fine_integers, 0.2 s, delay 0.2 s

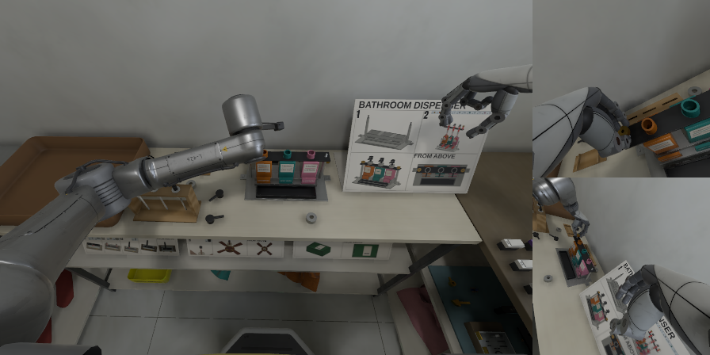R 549 -416 327, 0 0 -100, 82 57 0, 36, tips 14 24 134, 26 77 136, 7 77 135, -11 43 71. L 665 65 137, 0 1 -100, -98 -18 0, 14, tips 16 -34 134, 26 -64 136, 6 -64 135, -11 -47 60. Base. Head 1 51. Camera 132 -1 651, 63 1 -78, 2 -100 0
54947,-41593,32671,-14550,-27780,-7,3648,1427,2420,13374,2555,7699,13552,656,7676,13513,-1078,4349,7105,66527,6457,13749,-24060,20114,77,1361,1589,-3408,13362,2578,-6356,13567,630,-6422,13538,-1085,-4669,6038,0,0,0,189,8849

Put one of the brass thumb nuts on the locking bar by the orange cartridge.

54928,-41523,32706,-14553,-27785,8,3657,1435,2494,13369,2554,7680,13554,723,7620,13480,-1079,4330,7122,66453,6503,13401,-18731,25253,-12,8,1386,-4599,13076,2486,-5660,13352,618,-5797,13313,-1083,-4598,6072,2,1,3,189,8849
